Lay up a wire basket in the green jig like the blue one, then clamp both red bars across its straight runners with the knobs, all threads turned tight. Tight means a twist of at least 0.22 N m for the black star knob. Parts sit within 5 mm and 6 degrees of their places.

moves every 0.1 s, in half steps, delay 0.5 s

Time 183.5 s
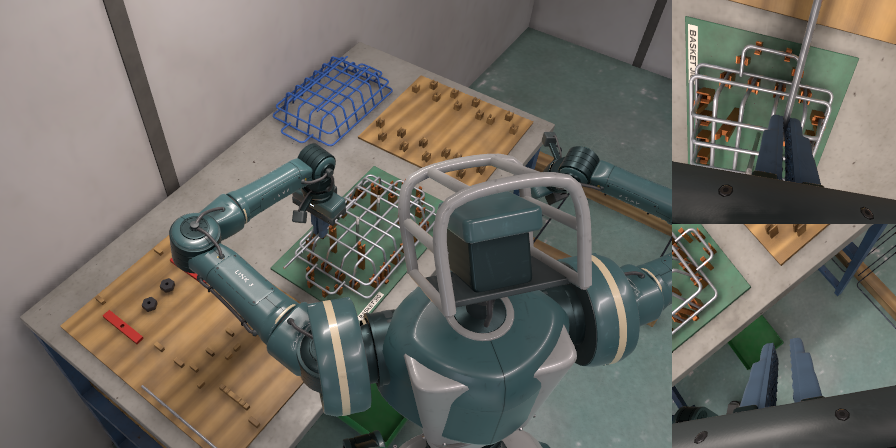C550 R601780503478587545590500543013e673736434 L489786487499600500421499562005e438725433

L569526536
L544536524
L521534512
L507516503
L502502501
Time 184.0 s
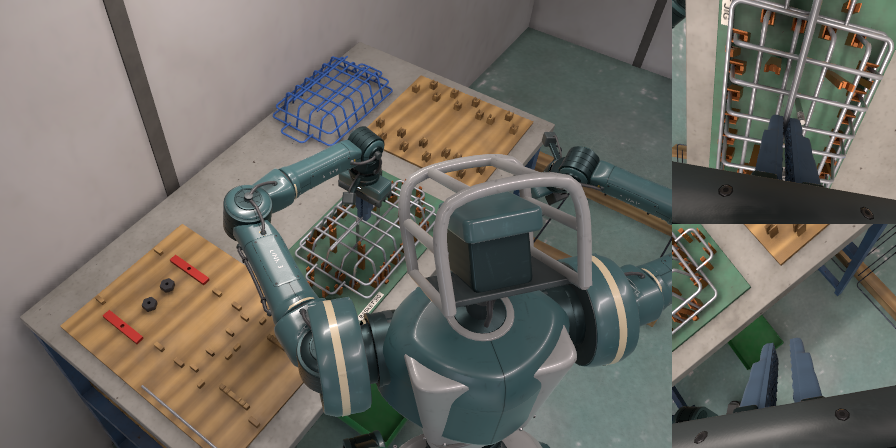C550 R601780503478587545590500543013e673736434 L513788499499600500421500561005e460726448

hold
hold
L498508499
L498518499
L500522500
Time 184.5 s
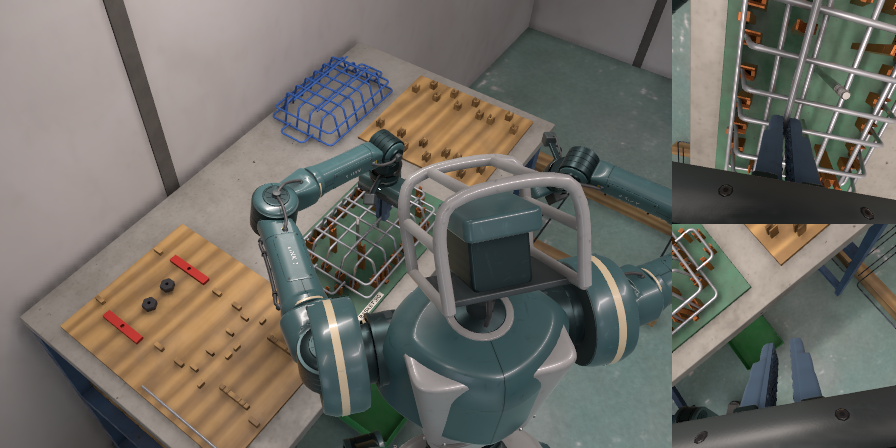C550 R601780503478587545590500544013e673736434 L520793502499600500421499561005e467729451

L500518500
L500516500
L500514500
L500512500
L500510500
L500506500
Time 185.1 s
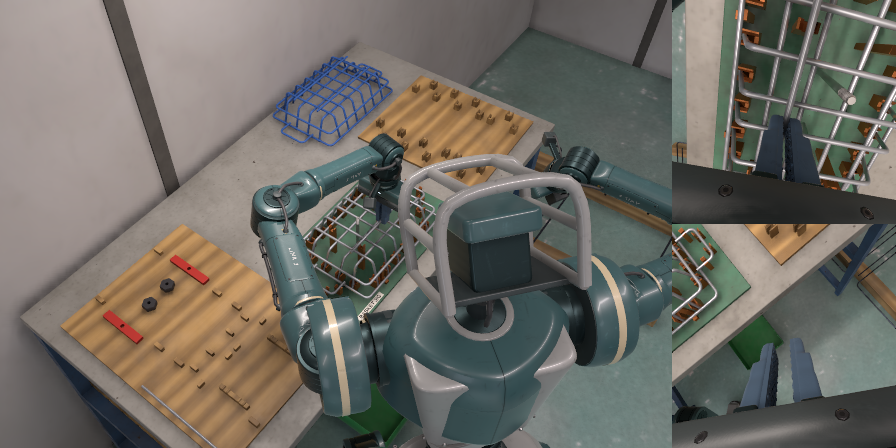C550 R601780503478587545590500544013e673736433 L520797503499600500421499561005e467731451

hold
hold
L500502500500500500523
hold
hold
